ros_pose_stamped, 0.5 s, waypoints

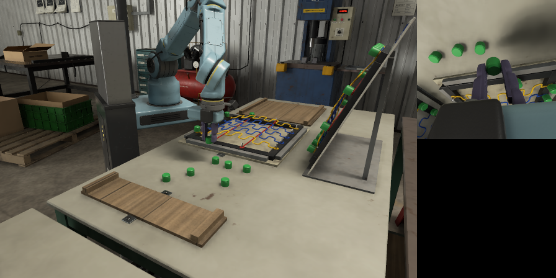R 16 -556 73, 0 0 -100, -51 86 0, 21. Base. Camera -365 -1263 375, 43 83 -36, 89 -46 0
pose: {position: {x: 0.0158, y: -0.5563, z: 0.0728}, orientation: {x: 0.262, y: -0.965, z: -0.001, w: 0.000}}
gripper: {position: 0.0210}
base: {forward: 0.0000, left: 0.0000, turn_left: 0.000}

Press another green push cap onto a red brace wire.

pose: {position: {x: 0.1180, y: -0.5577, z: 0.0707}, orientation: {x: 0.262, y: -0.965, z: -0.001, w: 0.000}}
gripper: {position: 0.0000}
